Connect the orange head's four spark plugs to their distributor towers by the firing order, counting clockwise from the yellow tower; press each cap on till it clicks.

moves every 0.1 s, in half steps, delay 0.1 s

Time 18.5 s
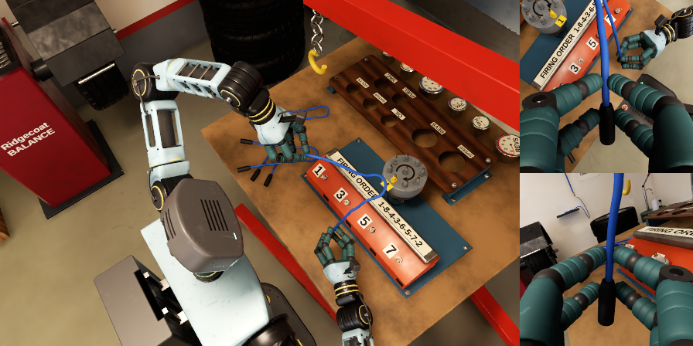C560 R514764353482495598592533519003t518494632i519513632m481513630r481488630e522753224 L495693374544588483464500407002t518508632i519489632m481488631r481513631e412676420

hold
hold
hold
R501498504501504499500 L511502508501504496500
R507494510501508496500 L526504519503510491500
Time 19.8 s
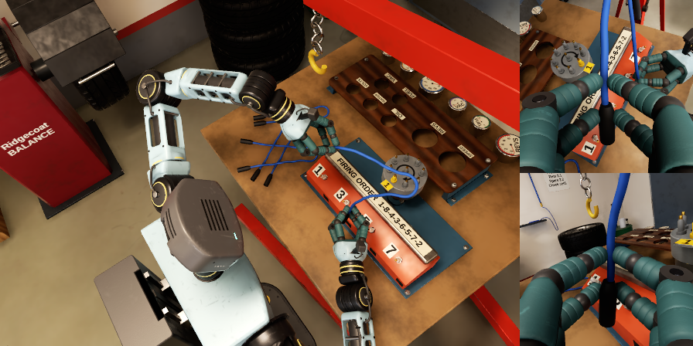C560 R528753365504493600598521498002t518494632i519512632m481513630r481490629e523762234 L515708388571565473453516413002t518508632i519489632m481488631r481513631e407694428

R576428554497528486500 L496620518485500430500
R575430552496526487500 L482620516486496431500
R573434551493526487500e547482578 L466618515486494431500
R569440550493526487500e545478577 L456616514487494432500
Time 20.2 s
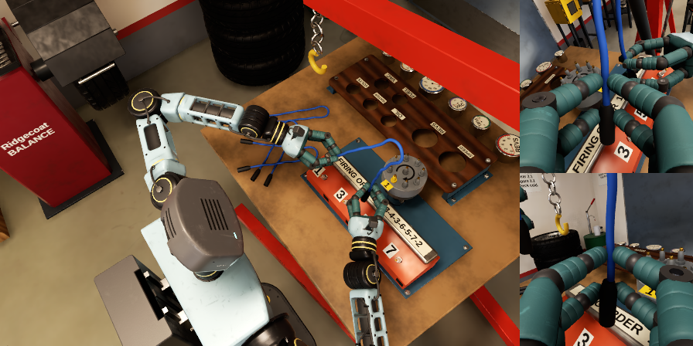C560 R541741375519493598597513482002t518494632i519512632m481513630r481490629e530762246 L517728392590530469461526412002t518508632i519489632m481488631r481513631e393711427

R567448548491528489500 L445612517489492431500
R565458548490528490500r500542464 L438606521490492432500
R556474543490524490500 L438594527495492439500e546536516
R544492535490522493500 L445580528496494449500e554546516
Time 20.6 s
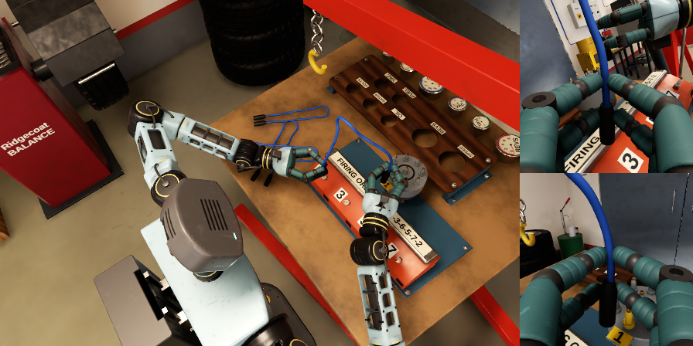C560 R553732384534497594594505467002t518494632i519512632m481513630r481490629e537759260 L509747396596489473477533408002t518508632i519489632m481488631r481513631e390719426

R529510522493516496500 L465562525498496465500
R514520511494510497500 L483546517498498476500
R506518503 L496526510
hold
